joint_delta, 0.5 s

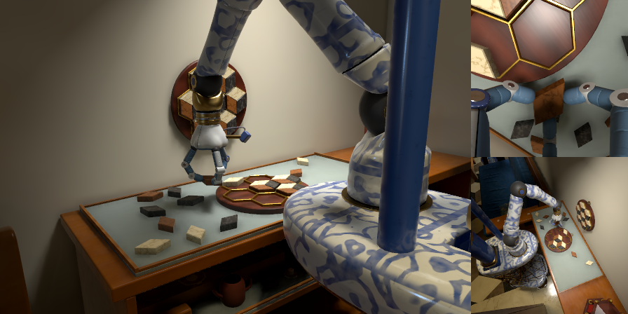R joints -45 34 -33 112 28 42 -114, 462 139 67, -1 1 -100, -34 94 1, 38, tips 0 -27 132, 22 13 132, -23 14 132. Torso joints 538. Base. Camera -343 622 374, 79 -55 -25, -58 -82 -3

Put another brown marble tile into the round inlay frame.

R621496520517492477300485t500504499i496497497m502498499 B500500500
